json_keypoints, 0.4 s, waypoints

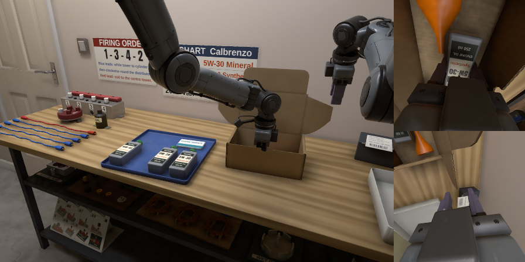R 548 -213 247, 32 -4 -95, 95 0 33, 40. L 455 -6 26, 0 0 -100, -100 0 0, 54. Base. Camera -361 -62 468, 87 31 -39, 34 -94 0
{"right": {"points": [509.4, -208.7, 360.0, 519.9, -213.1, 236.8, 576.9, -213.3, 256.4]}, "left": {"points": [455.0, -6.2, 145.9, 418.2, -6.5, 25.9, 491.8, -6.3, 25.9]}, "base": [0.0, 0.0, 0.000]}

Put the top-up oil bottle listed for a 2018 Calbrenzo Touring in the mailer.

{"right": {"points": [509.5, -208.7, 359.9, 519.9, -213.0, 236.7, 577.0, -213.2, 256.3]}, "left": {"points": [455.0, -6.1, 145.9, 410.7, -6.5, 26.0, 499.3, -6.3, 25.9]}, "base": [0.0, 0.1, 0.000]}
